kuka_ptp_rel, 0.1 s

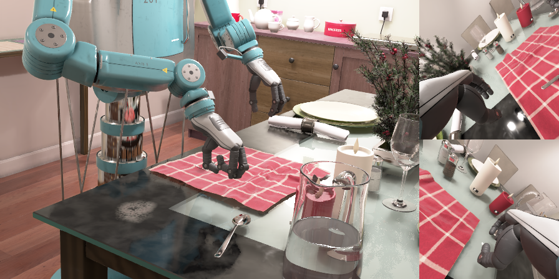R joints 37 39 -65 100 12 -65 67, 475 -191 61, 0 0 -100, 100 -6 0, 14, tips 17 27 106, 17 68 108, 6 44 74. L joints -1 40 -34 134 1 -78 51, 342 200 113, 0 -1 -100, -100 0 0, 38, tips 15 -20 124, 21 -73 126, 4 -73 125. Torso joints 368. Base. Camera 1064 -1104 490, -54 79 -30, 81 58 6

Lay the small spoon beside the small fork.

R: PTP_REL {A1 2.26, A2 1.63, A3 -0.94, A4 -3.47, A5 3.93, A6 4.62, A7 -3.57}
R: GRIP(14.3)
L: PTP_REL {A1 -0.06, A2 -0.02, A3 -0.04, A4 -0.21, A5 -0.06, A6 0.21, A7 0.02}
L: GRIP(37.6)
SET_torso({t1 1.0})
